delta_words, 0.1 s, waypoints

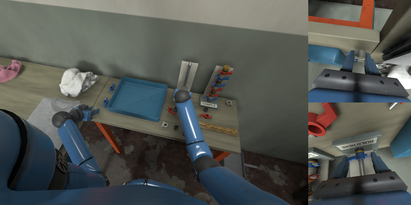R 180 708 563, 21 71 68, -96 0 29, 67. L -349 726 451, 24 71 66, -94 0 33, 32. Base. Camera 756, 0 82 57, 100 0 0

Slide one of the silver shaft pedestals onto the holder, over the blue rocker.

R up 1 near 1 ccw 1 open 13 L up 1 ccw 14 close 6 B500500500
